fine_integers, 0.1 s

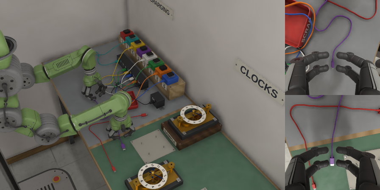R 462 -211 845, 3 15 -99, 98 -18 0, 16, tips 19 -16 131, 18 16 131, -18 16 131, -18 -16 131. L 465 85 847, 3 -16 -99, -99 -15 0, 16, tips 18 16 130, 18 -16 130, -18 -16 130, -18 16 130. Base. Camera 89 -1087 1966, 36 64 -68, 87 -49 -1
46236,-21098,84457,-23312,-19430,-1838,1612,1871,-1601,13058,1842,1610,13054,-1842,1594,13061,-1842,-1616,13068,46548,8496,84687,22963,-19846,1865,1554,1848,1591,13045,1842,-1563,13040,-1842,-1618,13044,-1842,1646,13040,0,0,0

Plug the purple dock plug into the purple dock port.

46194,-21158,83986,-23312,-19431,-1841,1593,1871,-1596,13058,1842,1635,13067,-1842,1642,13074,-1842,-1674,13088,46560,8490,84677,22963,-19847,1864,1561,1787,1505,12957,1842,-1587,13053,-1842,-1594,13031,-1842,1694,13100,-4,-3,-2
